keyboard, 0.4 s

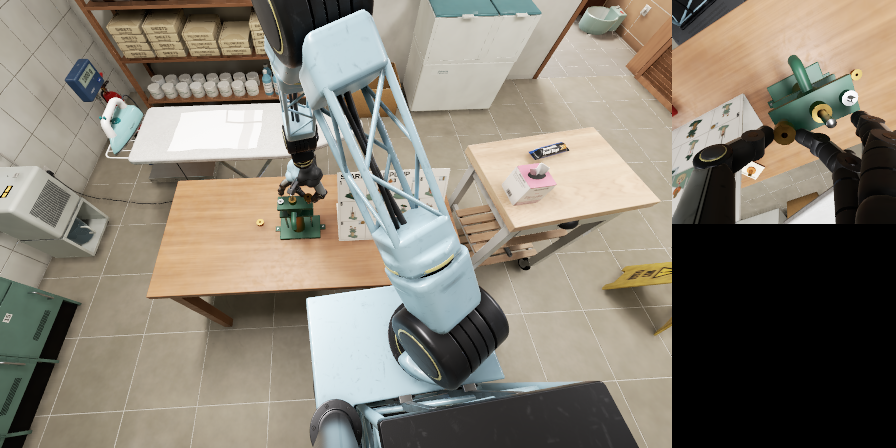R -100 839 595, 0 100 1, -90 0 44, 26, tips 0 -25 176, 30 96 176, 0 24 177, -30 95 176. Base. Camera 1880, 0 87 49, 100 0 0

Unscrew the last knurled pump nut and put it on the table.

> a1 s2 e33 z3 thumb 0 -10 3 index 0 1 -1 middle 0 16 4
